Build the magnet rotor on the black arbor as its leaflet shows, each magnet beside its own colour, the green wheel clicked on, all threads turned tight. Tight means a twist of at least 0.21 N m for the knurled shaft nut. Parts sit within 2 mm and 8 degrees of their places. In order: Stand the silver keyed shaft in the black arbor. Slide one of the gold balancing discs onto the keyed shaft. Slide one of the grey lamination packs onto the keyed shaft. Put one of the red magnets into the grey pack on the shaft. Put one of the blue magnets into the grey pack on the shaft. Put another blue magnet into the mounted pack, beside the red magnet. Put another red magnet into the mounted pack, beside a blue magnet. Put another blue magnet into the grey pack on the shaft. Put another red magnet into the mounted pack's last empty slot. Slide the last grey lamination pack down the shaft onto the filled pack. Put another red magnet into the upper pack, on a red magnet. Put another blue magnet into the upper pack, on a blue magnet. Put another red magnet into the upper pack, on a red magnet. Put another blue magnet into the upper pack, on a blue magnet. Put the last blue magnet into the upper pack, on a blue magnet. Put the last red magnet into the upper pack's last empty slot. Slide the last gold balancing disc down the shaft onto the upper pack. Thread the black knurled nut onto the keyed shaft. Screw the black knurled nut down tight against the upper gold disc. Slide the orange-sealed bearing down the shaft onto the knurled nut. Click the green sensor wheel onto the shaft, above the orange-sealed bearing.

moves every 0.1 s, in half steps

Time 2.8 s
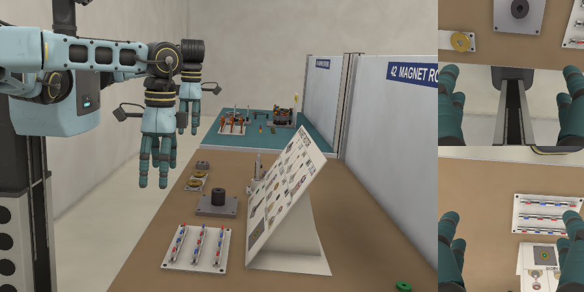C513 R473558435500600500502500600112t519434631i519566631m481566631r481434631e403502405 L481552533500600500498500400112t519566631i519434631m481434631r481566631e462507607

R498498502t500501500i500499500m500499500r500501500 L498500502
R496512502t500512500i500488500m500488500r500512500 L493500518
R496532502 L486502539
R504548506500502500500t500511500i500489500m500489500r500511500 L477504571
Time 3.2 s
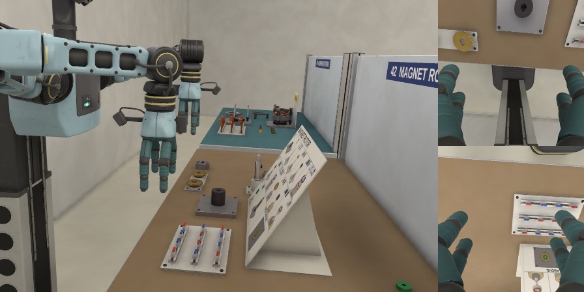C513 R473561435500600500502500600094t519445631i519556632m481556632r481444632e403502405 L480553536500600500498500400112t519566631i519434631m481434631r481566631e462507609

R514554511t500511499i500490499m500490499r500510499 L470506599
R535540519498504500500t500511500i500489500m500489500r500511500 L465508617
R561520532t500511500i500489500m500489500r500511500 L463508627
R580500541500502498500t500512500i500489500m500489500r500511500 L463510629
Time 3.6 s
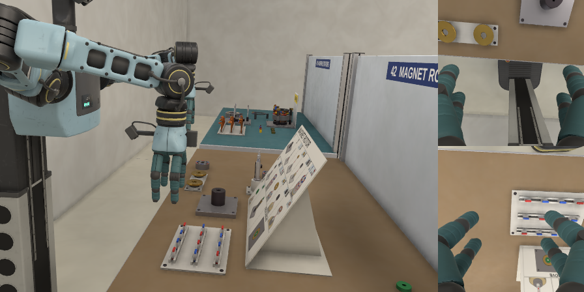C513 R480567438499600499504501600070t519458631i519544631m481544631r481456631e410496408 L475554555501600499498499400112t519566631i519434631m481434631r481566631e454509626

R586488545t500512500i500489500m500489500r500511500 L463510629
R578484543502502496500t500512500i500489500m500489500r500511500 L463510629
R563484535t500512500i500488500m500488500r500512500 L461508627
R543488526t500512500i500488500m500488500r500512500 L459508626
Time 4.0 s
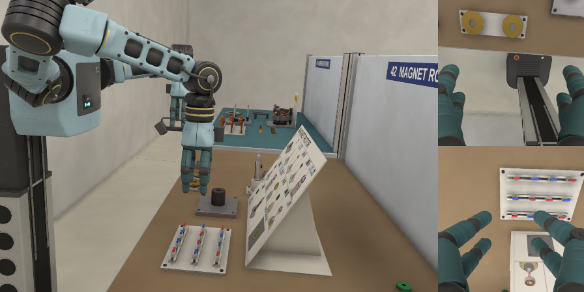C513 R493565444499600500505500600042t519473631i519531632m481531632r481469632e424489416 L469556576501600499498499400112t519566631i519434631m481434631r481566631e439513643

Rt500505500i500488500m500488500r500512500 L459508626
Rt500505500i500494500m500494500r500506500 L461508627
Rt500501499 L461508627
Rt500507498i500492497m500492497r500508497 L463508623
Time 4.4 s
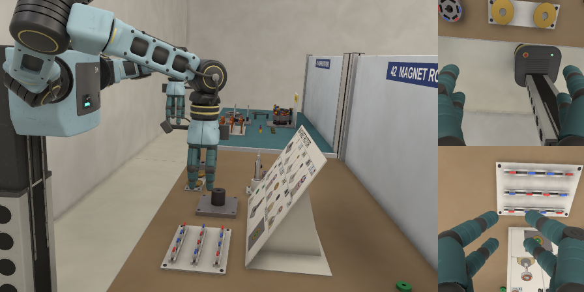C513 R495565445500600500505500600028t519479631i519523631m481523631r481477631e426488418 L463557597501600499498499400112t519566631i519434631m481434631r481566631e417516655

Rt500501499i500497499m500497499r500503499 L465508617
Rt500504499i500492498m500492498r500508498 L470508603
Rt500498501i500501501m500501501r500499501 L475506583
L482504557
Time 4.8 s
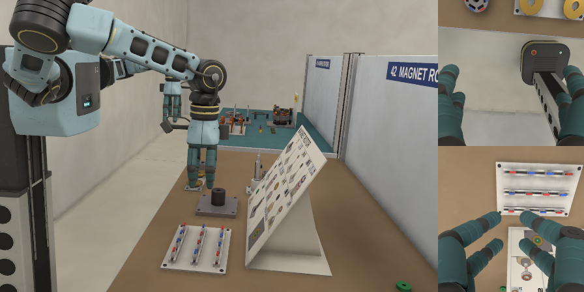C513 R495565446500600500505500600021t519481630i519518630m481518630r481482630e426488418 L458558614500600499498499400112t519566631i519434631m481434631r481566631e398517658

hold
hold
hold
hold
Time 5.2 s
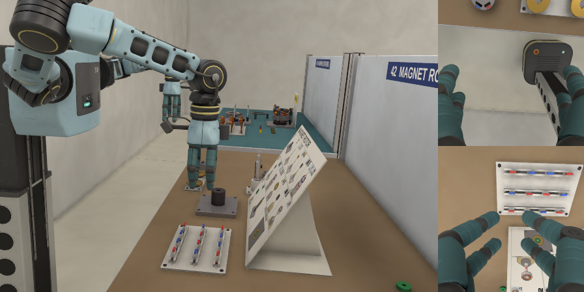C513 R495565445500600500505500600024t519480631i519520631m481520631r481480631e426488418 L458559616500600500498500400112t519566631i519434631m481434631r481566631e395518658

R498498500
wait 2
R496498498 L496498500
R496496498
hold
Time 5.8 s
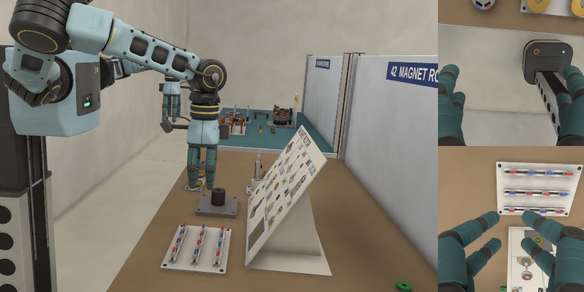C513 R495564445500600500505500600024t519480631i519520631m481520631r481480631e426488418 L458558616500600500498500400112t519566631i519434631m481434631r481566631e395518658

hold
hold
hold
B501503504
B504512516
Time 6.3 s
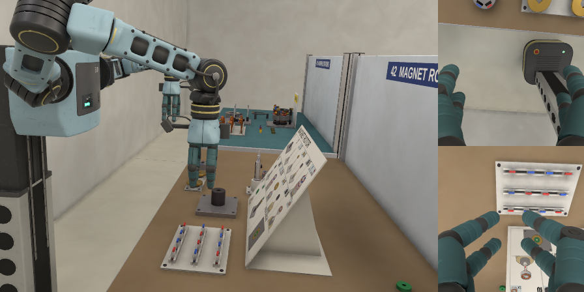C513 R496564447500600501504499600024t519480631i519520631m481520631r481480631e426488419 L457558617500600500499500400112t519566631i519434631m481434631r481566631e394518658

B507524531
B509535545
B511544557
B513551566
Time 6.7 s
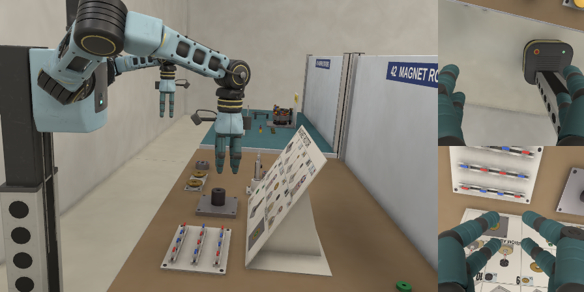C513 R511564481500600500490500599024t519480631i519520631m481520631r481480631e444488439 L448559644500600500513500401112t519566631i519434631m481434631r481566631e382518673

B514555571
B514556572
B513554570
B512549564
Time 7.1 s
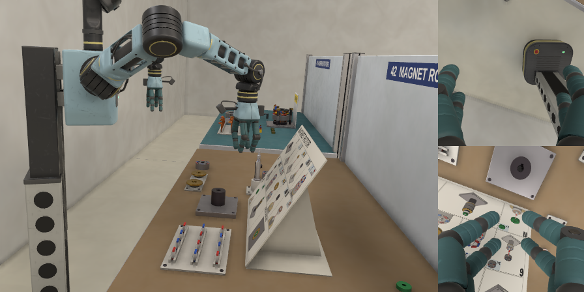C513 R524564533500600500469500595024t519480631i519520631m481520631r481480631e466488478 L428559680500600500534500406112t519566631i519434631m481434631r481566631e357518694

B510542554
R496500494500500500500 B508532542
B506521527
B503509511
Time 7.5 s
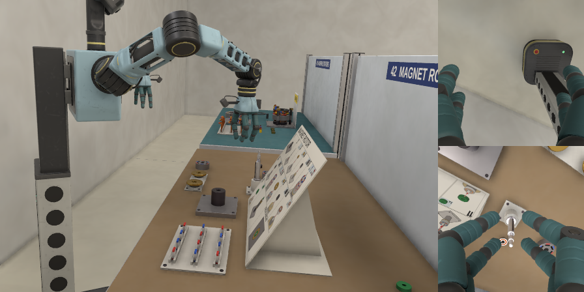C513 R525564562500600499459501591024t519480631i519520631m481520631r481480631e476488504 L414559697500600500544500410112t519566631i519434631m481434631r481566631e340518704

hold
hold
hold
hold
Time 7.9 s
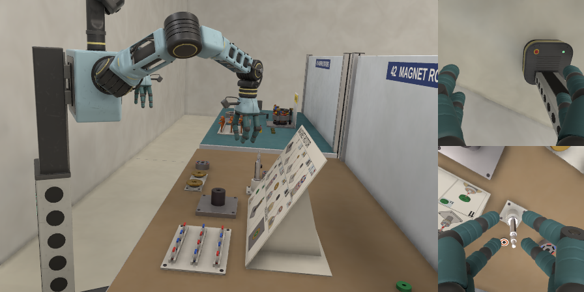C513 R525564560500600500459500591024t519480631i519520631m481520631r481480631e476488505 L415558695500600500543500410112t519566631i519434631m481434631r481566631e340518704

R497498505
hold
hold
hold
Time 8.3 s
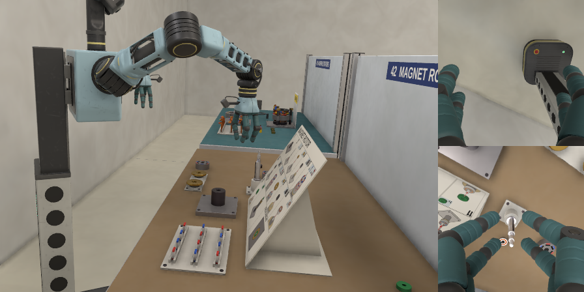C513 R525564561500600500459500591024t519480631i519520631m481520631r481480631e476488505 L415559696500600500544500410112t519566631i519434631m481434631r481566631e340518704

hold
hold
hold
R518498508
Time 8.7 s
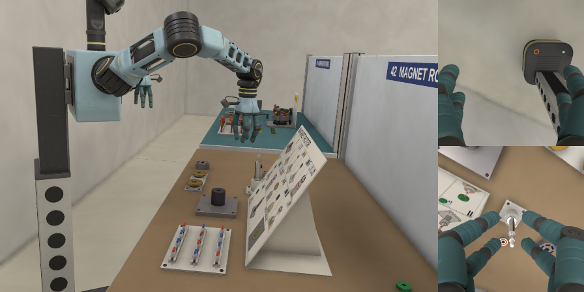C513 R525564561500600500459500591024t519480631i519520631m481520631r481480631e476488505 L415558696500600500544500410112t519566631i519434631m481434631r481566631e340518704

R540498518500502500500
R567500531
R584504538
R581516539501502498500
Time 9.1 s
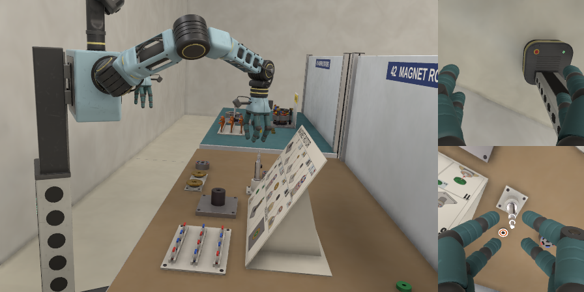C513 R537565566499600500460500592024t519480631i519520631m481520631r481480631e481489514 L415558696500600500543500410112t519566631i519434631m481434631r481566631e340518704

R569530532
R544540520
R521544507
R506532501
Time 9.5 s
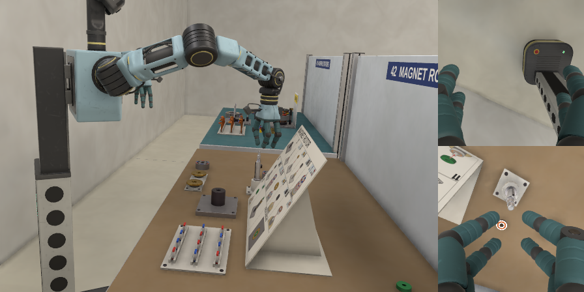C513 R544571569499600500461500592024t519480631i519520631m481520631r481480631e486493523 L415558696500600500543500410112t519566631i519434631m481434631r481566631e340518704

hold
R498506499
hold
hold
hold
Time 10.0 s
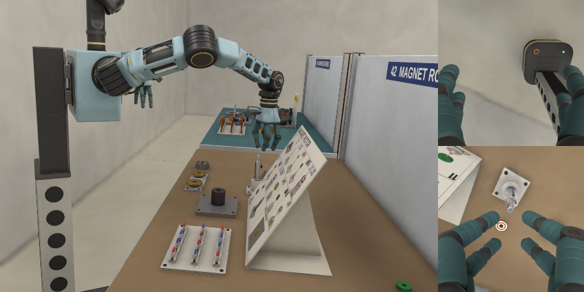C513 R544573569500600500461500592024t519480631i519520631m481520631r481480631e487494523 L415558696500600500544500410112t519566631i519434631m481434631r481566631e340518704

R497502498
R495506497
R495522497
R495536497
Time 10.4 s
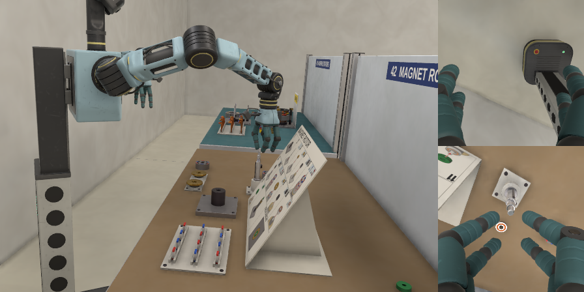C513 R544575569500600500461500592024t519480631i519520631m481520631r481480631e487494523 L415558696500600500544500410112t519566631i519434631m481434631r481566631e340518704

R497546498
R498550499
R498550499
R497548498
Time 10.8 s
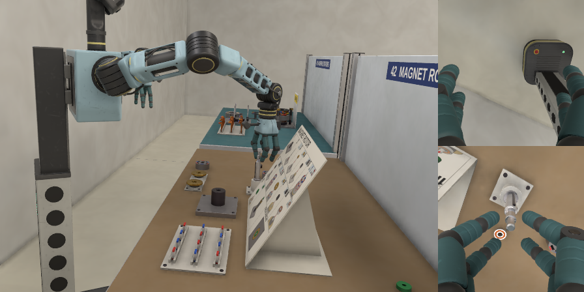C513 R544583569500600500461500592024t519480631i519520631m481520631r481480631e488498524 L415558696500600500544500410112t519566631i519434631m481434631r481566631e340518704

R498538499
R498526499
R498512499
hold
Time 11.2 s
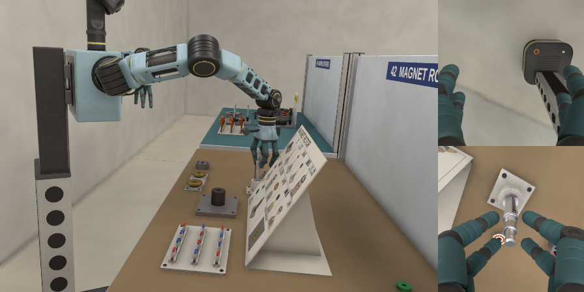C513 R544588569500600500461500592024t519480631i519520631m481520631r481480631e489500525 L415558696500600500544500410112t519566631i519434631m481434631r481566631e340518704

hold
hold
Rt500505500i500495500m500495500r500505500
hold
Ri500495500m500495500r500505500
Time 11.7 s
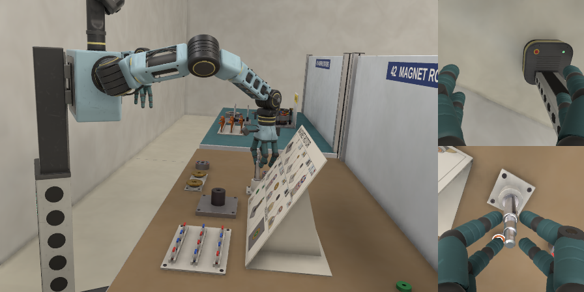C513 R544588569500600500461500592016t519484631i519516631m481516631r481484631e489500525 L415558696500600500544500410112t519566631i519434631m481434631r481566631e340518704

Rt500505500i500495500m500495500r500505500
Rt500505500i500495500m500495500r500505500
Rt500501500i500497500m500497500r500503500
Rt500505498i500490496m500492497r500508497
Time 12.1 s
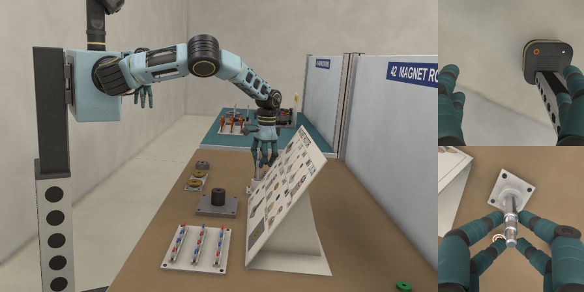C513 R544588569500600500461500592013t519485632i519514632m481512631r481488631e489500525 L415558696500600500544500410112t519566631i519434631m481434631r481566631e340518704

Rt500511494i500482491m500485492r500515492
R498496499t500516492i500476487m500480488r500520488
R498472499t500515493i500477488m500484491r500516491
R497444498t500515493i500477488m500485492r500515492
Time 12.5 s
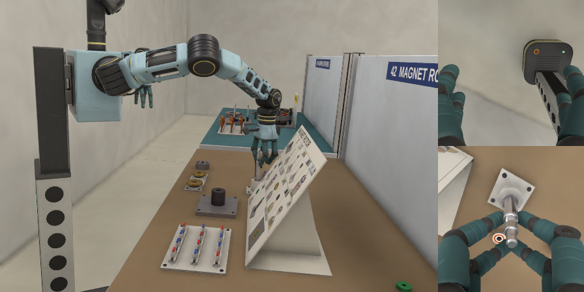C513 R544586569500600500461500592010t519487630i519513631m481505628r481495628e489500525 L415558696500600500544500410112t519566631i519434631m481434631r481566631e340518704

R489422496
R473416494
R441428487e469452457
R409446479e459452438
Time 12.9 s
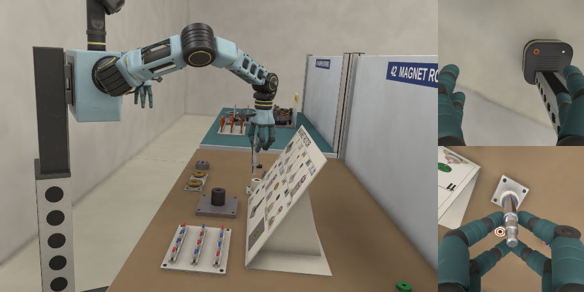C513 R538573568501600500461500592009t519487630i519513631m481505628r481495628e486493520 L415559696500600500544500410112t519566631i519434631m481434631r481566631e340518704

R387464460499500502500
R383476439
R399482414
R420486393
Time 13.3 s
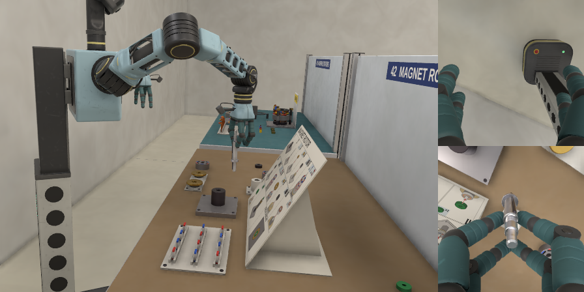C513 R521569557502600500461500592009t519487630i519513631m481505628r481495628e476489503 L415558696500600500544500410112t519566631i519434631m481434631r481566631e340517704

R438486378
R449490370498502503500e419594383
R458498387498500503500e424592407
R463510406e436540446
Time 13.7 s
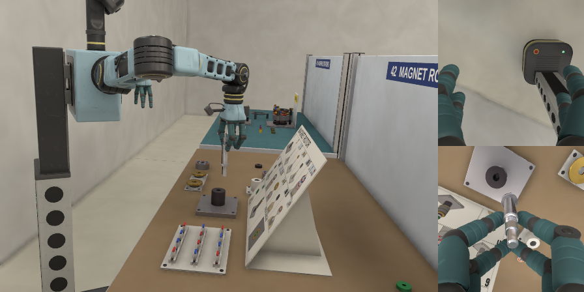C513 R513567537501600501462499592009t519487630i519513631m481505628r481495628e461503482 L415558696500600500543500410112t519566631i519434631m481434631r481566631e340517704

R472524432e452488475
R479536452e469476490
R486536472
hold
